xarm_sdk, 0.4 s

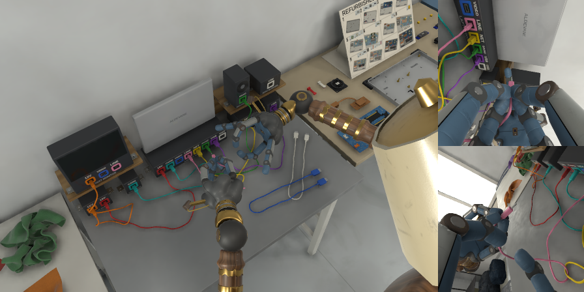R 699 -120 176, -1 98 -19, -26 -18 -95, 23, tips 0 -22 163, 146 0 157, 0 21 163, -146 0 158. L 689 -35 186, 89 -41 -20, 44 65 62, 3, tips 0 10 177, 10 0 177, 1 -12 178, -12 1 178. Base. Camera 87 302 1184, 52 -31 -80, -56 -83 -5
right.set_servo_cartesian([699.3, -120.3, 176.0, -101.1, 15.1, -2.2])
right.set_gripper_position(99)
right.move_thumb(0.0, -21.6, 163.0)
right.move_index(146.3, 0.1, 157.0)
right.move_middle(0.2, 20.9, 162.5)
right.move_ring(-145.8, -0.1, 157.8)
left.set_servo_cartesian([689.4, -34.7, 185.5, 108.2, 49.4, 79.5])
left.set_gripper_position(11)
left.move_thumb(0.0, 9.9, 177.3)
left.move_index(9.9, -0.4, 177.1)
left.move_middle(1.4, -12.3, 178.2)
left.move_ring(-12.0, 1.4, 177.9)
base.move(0.0, 0.0, 0.0)

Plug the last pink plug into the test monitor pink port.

right.set_servo_cartesian([675.2, -170.1, 169.2, -117.3, 12.5, -22.3])
right.set_gripper_position(138)
right.move_thumb(0.0, -26.0, 162.9)
right.move_index(146.9, 0.1, 156.4)
right.move_middle(0.2, 25.3, 162.5)
right.move_ring(-146.1, -0.1, 157.9)
left.set_servo_cartesian([707.6, 29.6, 187.2, 103.4, 28.0, 72.7])
left.set_gripper_position(0)
left.move_thumb(0.0, -1.1, 170.3)
left.move_index(-7.1, -0.5, 166.1)
left.move_middle(0.5, 6.7, 166.3)
left.move_ring(7.0, 0.4, 165.9)
